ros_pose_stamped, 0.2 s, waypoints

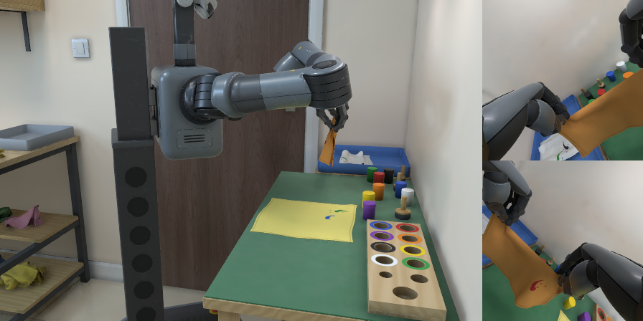R 473 -103 966, 16 -3 -99, 94 -29 17, 0, tips 16 48 120, 25 59 124, 6 57 123, -13 54 121. L 570 56 967, 16 -4 -99, -89 43 -16, 0, tips 15 -50 119, 24 -53 124, 6 -56 125, -13 -49 121. Base. Camera -150 -1302 1220, 26 93 -26, 96 -27 -1
right_pose: {position: {x: 0.4731, y: -0.1031, z: 0.9665}, orientation: {x: 0.803, y: 0.591, z: 0.058, w: 0.061}}
right_gripper: {position: 0.0000}
right_thumb: {thumb_x: 0.0164, thumb_y: 0.0475, thumb_z: 0.1195}
right_index: {index_x: 0.0246, index_y: 0.0589, index_z: 0.1241}
right_middle: {middle_x: 0.0056, middle_y: 0.0574, middle_z: 0.1233}
right_ring: {ring_x: -0.0132, ring_y: 0.0538, ring_z: 0.1210}
left_pose: {position: {x: 0.5696, y: 0.0559, z: 0.9668}, orientation: {x: -0.529, y: 0.845, z: -0.059, w: 0.057}}
left_gripper: {position: 0.0000}
left_thumb: {thumb_x: 0.0154, thumb_y: -0.0505, thumb_z: 0.1190}
left_index: {index_x: 0.0241, index_y: -0.0535, index_z: 0.1240}
left_middle: {middle_x: 0.0056, middle_y: -0.0559, middle_z: 0.1254}
left_ring: {ring_x: -0.0127, ring_y: -0.0486, ring_z: 0.1210}
base: {forward: 0.0000, left: 0.0000, turn_left: 0.000}

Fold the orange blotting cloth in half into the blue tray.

right_pose: {position: {x: 0.5001, y: -0.0922, z: 0.9652}, orientation: {x: 0.799, y: 0.595, z: 0.058, w: 0.071}}
right_thumb: {thumb_x: 0.0221, thumb_y: 0.0743, thumb_z: 0.1032}
right_index: {index_x: 0.0226, index_y: 0.0374, index_z: 0.1146}
right_middle: {middle_x: 0.0056, middle_y: 0.0479, middle_z: 0.1191}
right_ring: {ring_x: -0.0133, ring_y: 0.0538, ring_z: 0.1210}
left_pose: {position: {x: 0.5976, y: 0.0691, z: 0.9644}, orientation: {x: -0.536, y: 0.840, z: -0.058, w: 0.063}}
left_thumb: {thumb_x: 0.0225, thumb_y: -0.0756, thumb_z: 0.1027}
left_index: {index_x: 0.0221, index_y: -0.0319, index_z: 0.1129}
left_middle: {middle_x: 0.0056, middle_y: -0.0429, middle_z: 0.1180}
left_ring: {ring_x: -0.0128, ring_y: -0.0486, ring_z: 0.1210}
